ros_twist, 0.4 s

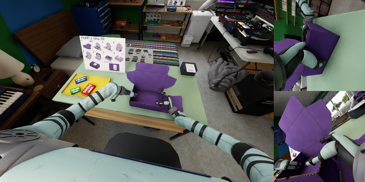R 451 -76 74, 20 98 -1, 97 -20 11, 79, tips 18 -6 105, 17 84 106, 7 87 105. L 468 117 25, 46 -14 -88, 9 99 -11, 9, tips 13 -29 102, 16 -50 105, 4 -51 104. Base. Head 10 52. Camera 88 11 642, 57 11 -82, 17 -98 -1

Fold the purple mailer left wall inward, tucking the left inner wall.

right_twist: {linear: {x: -0.001, y: 0.000, z: 0.001}, angular: {x: 0.00, y: 0.00, z: 0.00}}
right_gripper: {position: 0.080}
right_thumb: {thumb_x: 0.000, thumb_y: 0.000, thumb_z: 0.000}
right_index: {index_x: 0.000, index_y: 0.000, index_z: 0.000}
right_middle: {middle_x: 0.000, middle_y: 0.000, middle_z: 0.000}
left_twist: {linear: {x: -0.002, y: 0.000, z: -0.014}, angular: {x: 0.00, y: 0.00, z: 0.00}}
left_gripper: {position: 0.000}
left_thumb: {thumb_x: -0.002, thumb_y: 0.001, thumb_z: 0.000}
left_index: {index_x: 0.000, index_y: 0.000, index_z: 0.000}
left_middle: {middle_x: 0.000, middle_y: 0.000, middle_z: 0.000}
cmd_vel: {linear: {x: 0.000, y: 0.000}, angular: {z: 0.000}}
head: {pan: 0.00, tilt: 0.00}
